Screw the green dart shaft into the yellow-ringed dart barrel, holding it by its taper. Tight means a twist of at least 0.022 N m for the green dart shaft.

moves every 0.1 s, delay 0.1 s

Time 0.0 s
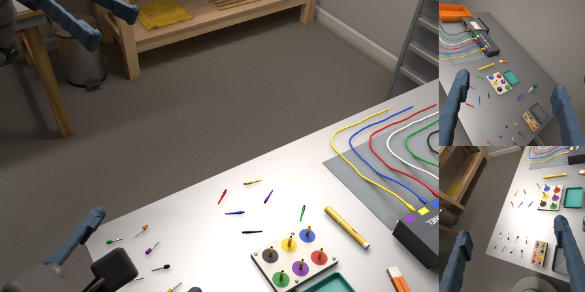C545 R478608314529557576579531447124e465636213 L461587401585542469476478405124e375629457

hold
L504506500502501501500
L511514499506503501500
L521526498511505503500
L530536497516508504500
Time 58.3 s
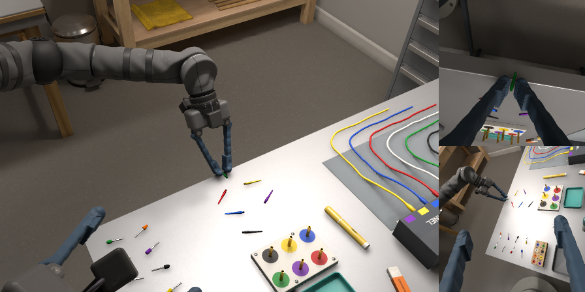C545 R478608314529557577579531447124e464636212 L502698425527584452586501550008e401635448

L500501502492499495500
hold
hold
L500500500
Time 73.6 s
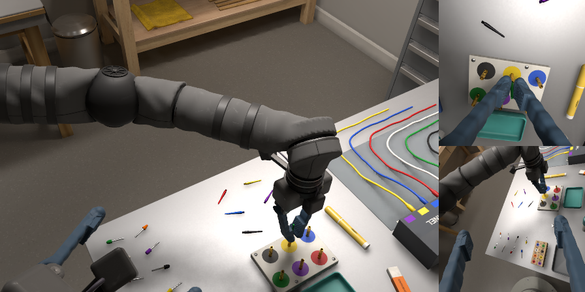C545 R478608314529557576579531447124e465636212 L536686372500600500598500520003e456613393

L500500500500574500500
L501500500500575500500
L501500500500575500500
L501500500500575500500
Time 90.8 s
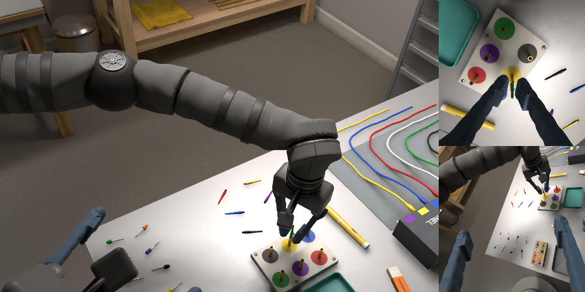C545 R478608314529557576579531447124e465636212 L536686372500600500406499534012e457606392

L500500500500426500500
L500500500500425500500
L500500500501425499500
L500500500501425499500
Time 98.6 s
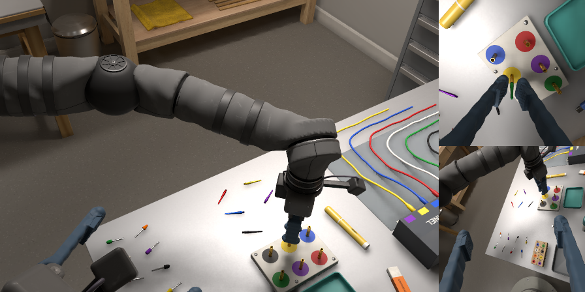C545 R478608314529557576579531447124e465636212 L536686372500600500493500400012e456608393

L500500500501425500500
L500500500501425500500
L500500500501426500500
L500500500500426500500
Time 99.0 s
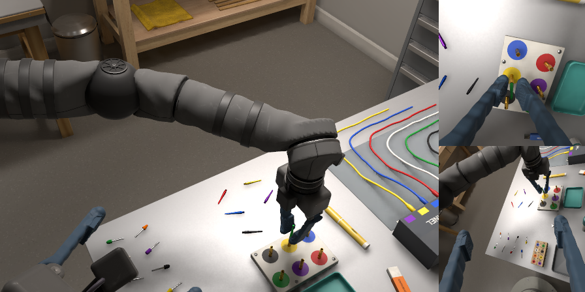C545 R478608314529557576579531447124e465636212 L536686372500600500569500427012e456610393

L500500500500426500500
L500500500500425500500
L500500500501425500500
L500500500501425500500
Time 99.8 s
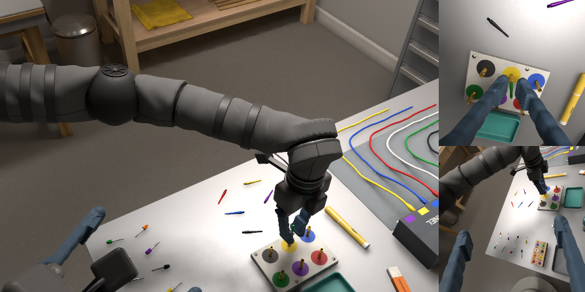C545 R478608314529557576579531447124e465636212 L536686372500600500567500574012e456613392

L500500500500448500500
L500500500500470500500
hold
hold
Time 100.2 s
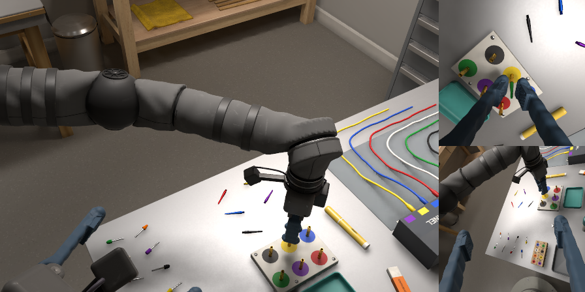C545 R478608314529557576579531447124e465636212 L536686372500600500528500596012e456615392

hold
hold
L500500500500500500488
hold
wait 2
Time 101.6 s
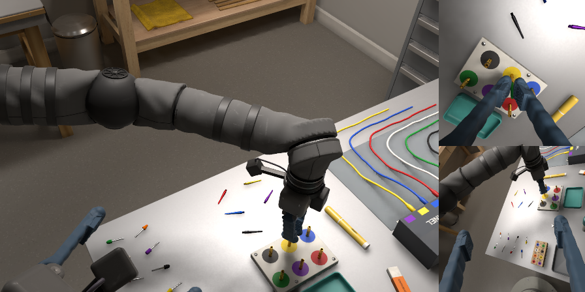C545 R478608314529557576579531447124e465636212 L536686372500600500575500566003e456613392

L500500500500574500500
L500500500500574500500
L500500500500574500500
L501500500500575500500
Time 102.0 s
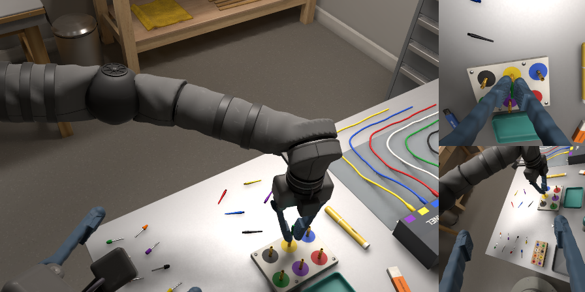C545 R478608314529557576579531447124e465636212 L536687372500600500600500490003e456611392

L501500500500575500500
L501500500500575500500
L501500500499574500500
L501500500499574500500
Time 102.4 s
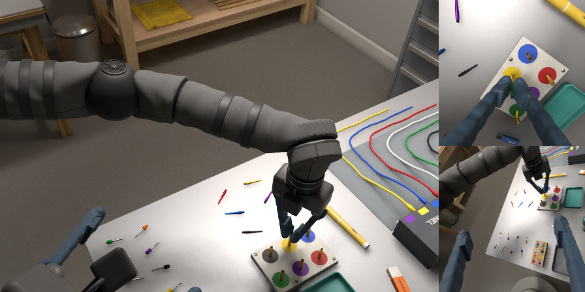C545 R478608314529557576579531447124e465636212 L536687372499600500560501420003e456610392

L501500500499575500500
L501500500500575500500
L501500500500575500500
L501500500500575500500
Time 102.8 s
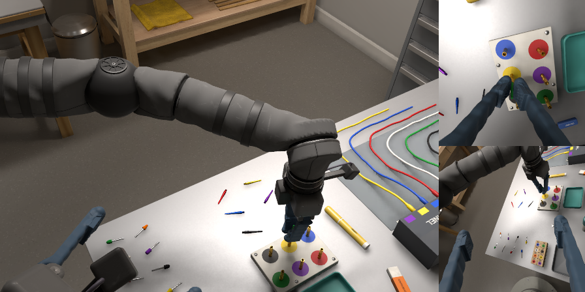C545 R478608314529557576579531447124e465636212 L536687372499600500492500400003e457608392

L501500500499575500500
L501500500499575500500
L501500500499574500500
L501500500500574500500
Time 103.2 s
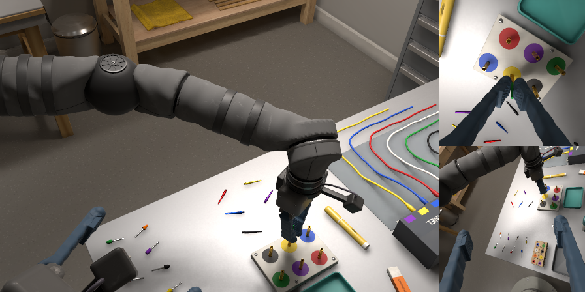C545 R478608314529557576579531447124e465636212 L536687372499600500422500438003e457607392

L501500499500574500500
L501500499500575500500
L501500499500575500500
L501500499499575500500e500501501
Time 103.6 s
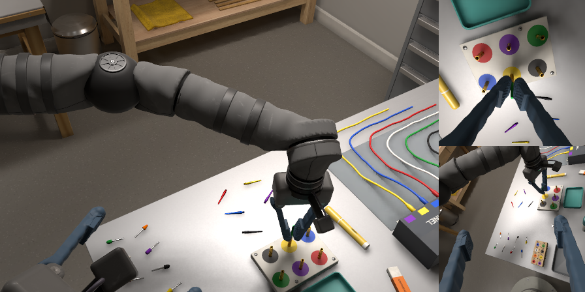C545 R478608314529557576579531447124e465636212 L536687372500600500403499525003e457605392

L500500500499571500510
L500500500499552500506
L500500500500530500500
hold
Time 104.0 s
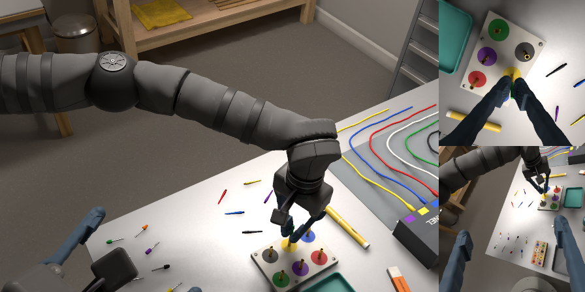C545 R478608314529557576579531447124e464636212 L536687372500600500437500577014e457606392

L500500500500500500500
L500500500500478500500
L500500500500455500500
L500500500500438500500
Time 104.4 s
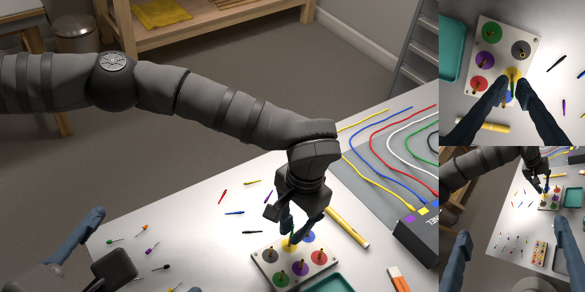C545 R478608314529557576579531447124e465636212 L536687372500600500425500566012e457606392

L500500499500430500500
L500500500501427500500
L500500500501426500500
L500500500500425500500
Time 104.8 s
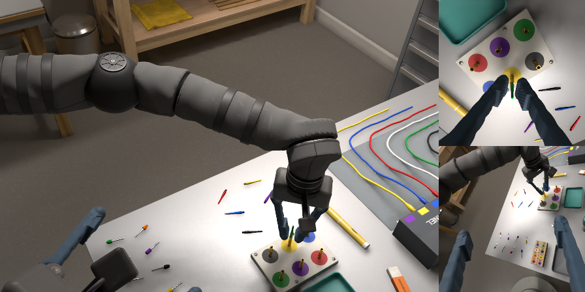C545 R478608314529557576579531447124e465636212 L536687372499600500400500494012e457606392

L500500500500425499500
L500500500500425500500
L500500500500426500500
L500500500500426500500
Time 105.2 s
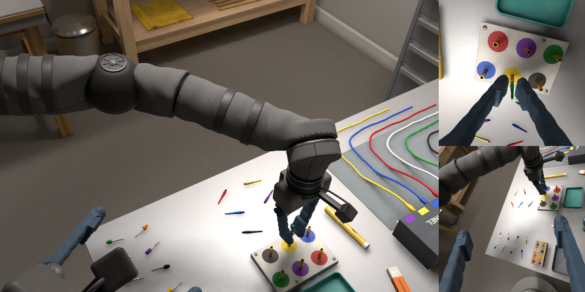C545 R478608314529557576579531447124e465636212 L536687372500600500437500422012e457607393

L500500500501426500500
L500500500501425500500e499507500
L500500500501425500500
L500501500500425500500
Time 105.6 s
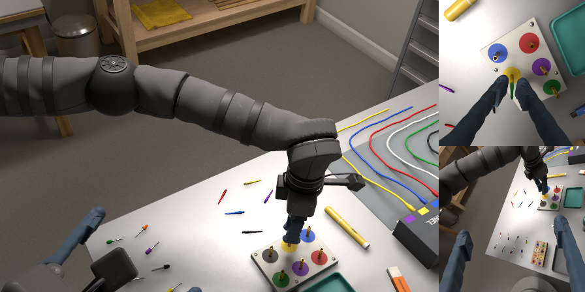C545 R478608314529557576579531447124e465636212 L536687372499600500514500401012e456609392

L501500501501425500500
L500500500501425500500
L500500499500426500500
L500501500500426499500
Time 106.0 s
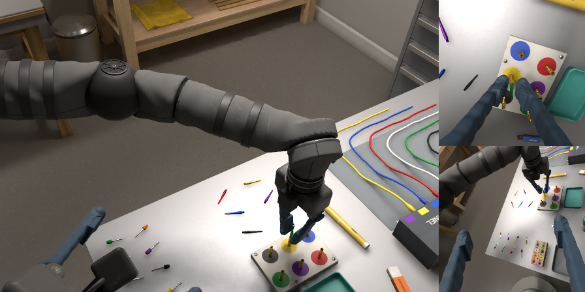C545 R478608314529557576579531447124e465636212 L536687372499600500576501435012e456610392

L500500500500426500500
L500500500501425500500
L500500500501425500500
L500500500501425500500
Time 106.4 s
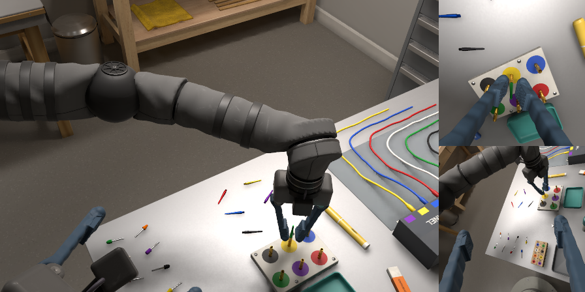C545 R478608314529557576579531447124e465636212 L536687372500600500598500522012e456612392

L500500500500426500500
L500500500500426500500
L500500500500429500500
L500500500500448500500
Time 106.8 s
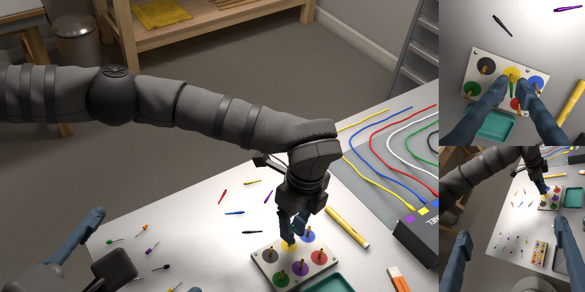C545 R478608314529557576579531447124e465636212 L536687372500600500551500586012e456613392

L500500500500470500500
hold
hold
hold
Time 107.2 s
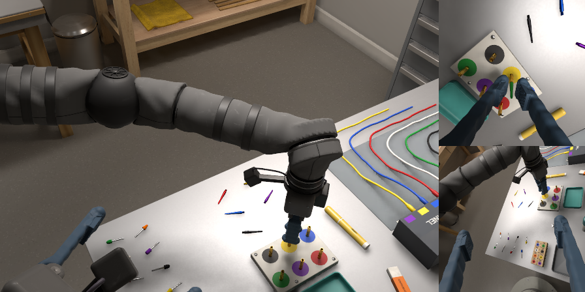C545 R478608314529557576579531447124e465636212 L536687372500600500528500596012e456613392

hold
L500500499500500500488
hold
hold
hold
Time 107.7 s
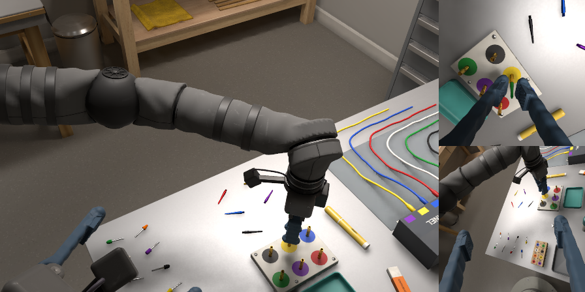C545 R478608314529557576579531447124e465636212 L536687372500600500527500596005e456613392

hold
hold
L500500500500504500500
L500500500500523500500e499502501
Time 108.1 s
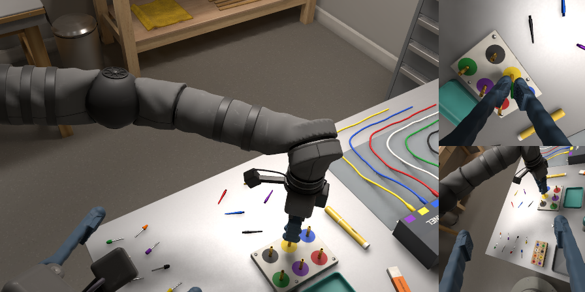C545 R478608314529557576579531447124e465636212 L536687372500600500528500596003e456613392

L500500500500545500500
L500500500500562500500
L500500500500570500500
L500500500500573500500
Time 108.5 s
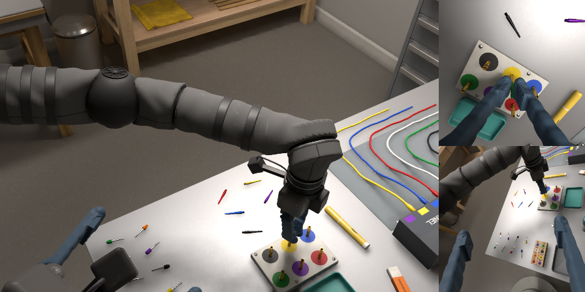C545 R478608314529557576579531447124e465636212 L536687372500600500582500558003e456613392

L500500501500574500500
L500500501500574500500
L500500501500574500500
L501500501500575500500
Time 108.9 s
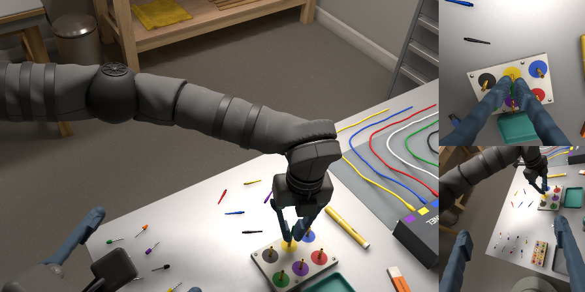C545 R478608314529557576579531447124e465636212 L536687372500600500599500490003e456611393

L501500501500575500500
L501500501500575500500
L501500501500574500500
L501500501500574500500
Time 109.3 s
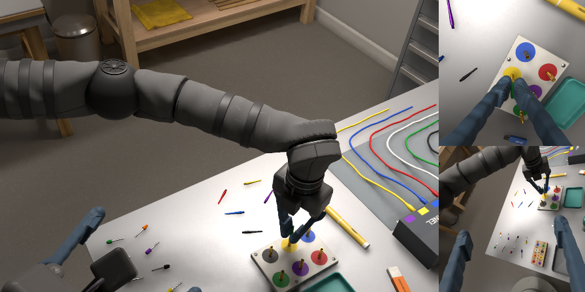C545 R478608314529557576579531447124e465636212 L536687372499600500560500420003e456609393

L501500501500574500500
L501500500500575500500
L501500500500575500500
L501500500499575500500
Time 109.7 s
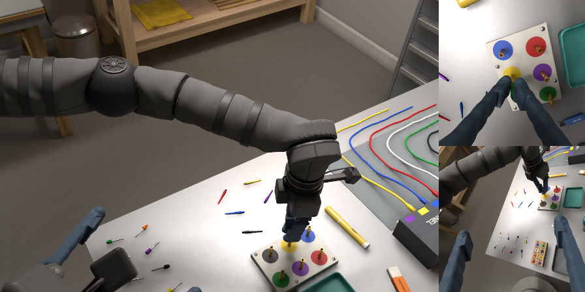C545 R478608314529557576579531447124e465636212 L536687372499600501482501402003e456608393

L501500500499575500500
L501500500499575500500
L501500500500575500500
L501500499500574500500e500500499
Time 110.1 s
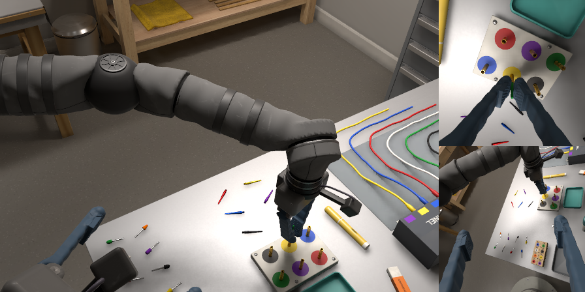C545 R478608314529557576579531447124e465636212 L536687373500600500411500455003e457607393

L501500499500574500500
L501500499499574500500
L501500499499575500500
L501500499500575500500
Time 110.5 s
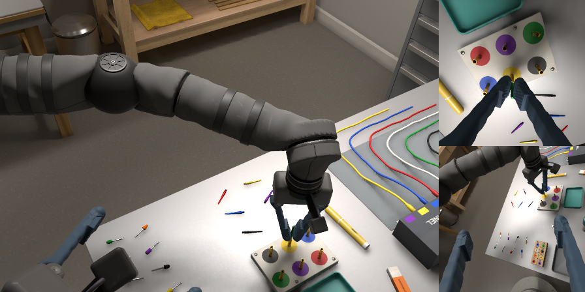C545 R478608314529557576579531447124e465636212 L536687373500600500406500535003e457606392

L500500499500571500510
L500500499500552500506
L500500499500530500500
L500500500
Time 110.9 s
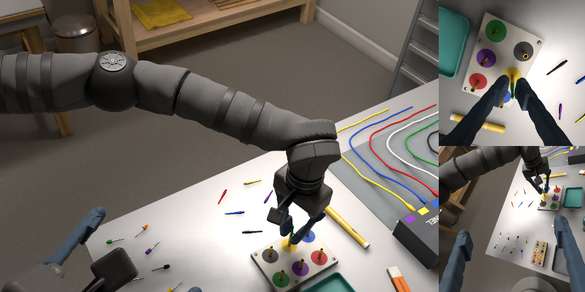C545 R478608314529557576578531447124e465636212 L536687372500600500436500577016e457605392

L500500500500501500500
L500500500500482500500
L500500500500462500500
L500500500500447500500
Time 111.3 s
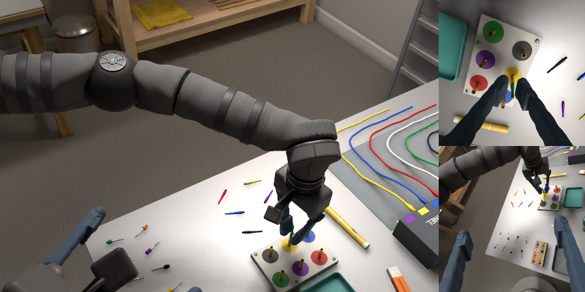C545 R478608314529557576579531447124e465636212 L536687372500600500427500568012e457606392

L500500500500440500500
L500500500500438500500
L500500500500441500500
L500500500500456500500
